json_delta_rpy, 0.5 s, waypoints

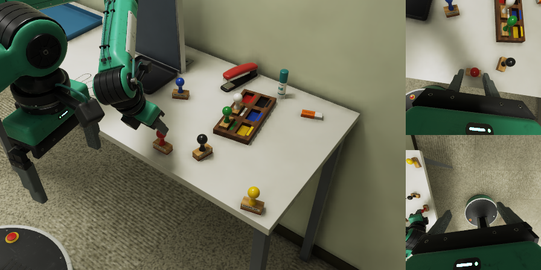R 577 35 337, 0 0 -100, 0 -100 0, 110. L 472 409 89, 10 49 -87, 98 -19 1, 46. Camera 952 -249 774, -35 66 -67, 89 45 -1

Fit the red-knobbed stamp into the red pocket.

{"right": {"position": {"x": -0.1, "y": -0.1, "z": 0.1}, "rotation": {"roll": 0.1, "pitch": -0.1, "yaw": 0.0}}, "left": {"position": {"x": 2.4, "y": 5.2, "z": -11.5}}}
